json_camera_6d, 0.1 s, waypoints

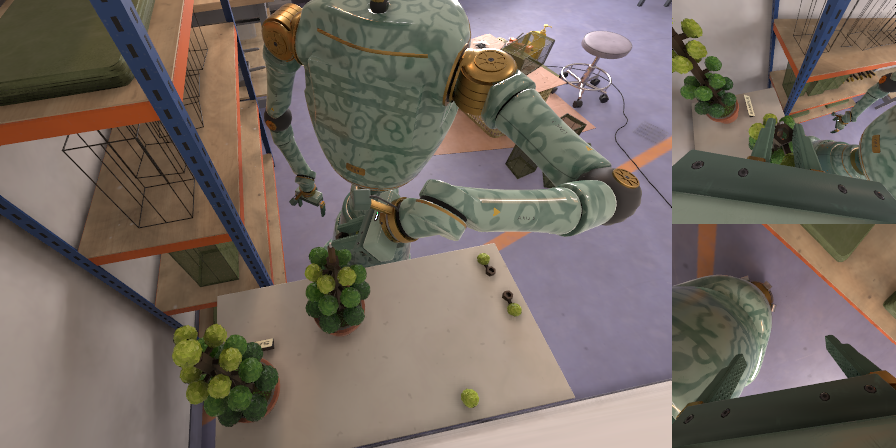R -109 -69 1515, 6 56 83, -87 -38 32, 110. L 12 23 620, -65 20 73, 32 -80 51, 24. Base. Camera 1715, -5 -55 -83
{"right": {"position": [-0.109, -0.069, 1.515], "rotation": [-0.498, 0.736, -0.459, -0.865, -0.385, 0.322], "gripper": 0.110}, "left": {"position": [0.012, 0.023, 0.620], "rotation": [-0.687, -0.564, -0.457, 0.319, -0.800, 0.508], "gripper": 0.024}, "base": [0.000, 0.000, 0.000]}

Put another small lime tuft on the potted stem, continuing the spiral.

{"right": {"position": [-0.108, -0.068, 1.514], "rotation": [-0.501, 0.733, -0.460, -0.864, -0.388, 0.322], "gripper": 0.110}, "left": {"position": [-0.008, 0.021, 0.627], "rotation": [-0.687, -0.558, -0.466, 0.308, -0.804, 0.509], "gripper": 0.016}, "base": [0.000, 0.000, 0.000]}
